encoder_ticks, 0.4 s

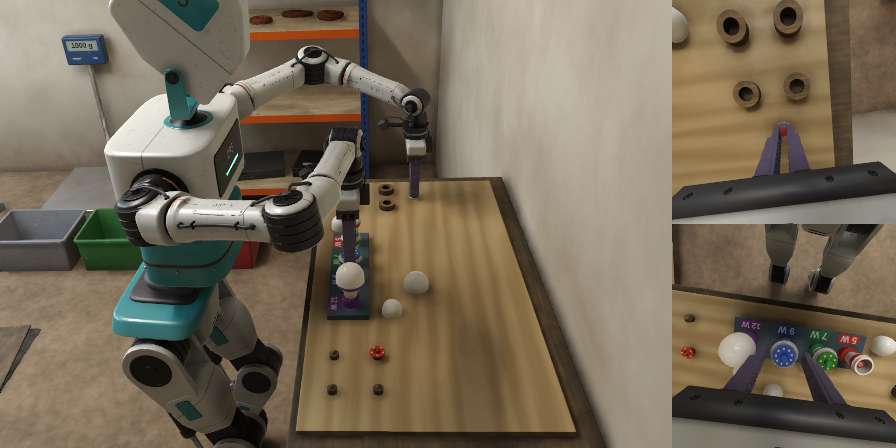R joints 100 21 -92 104 -80 89 -101, 400 -39 108, 0 0 -100, -6 100 0, 66. L joints 105 49 -118 76 -76 76 -154, 542 365 34, 0 0 -100, -6 100 0, 11. Torso joints 348. Base. Camera 518 -1183 900, -11 84 -53, 99 10 -4
3191,2288,1003,3231,1137,3066,900,66,3239,2600,705,2908,1183,2914,301,11,348,0,0,2048

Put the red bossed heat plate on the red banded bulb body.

3201,2288,1012,3227,1148,3077,898,66,3251,2602,710,2910,1185,2929,301,8,348,0,0,2048
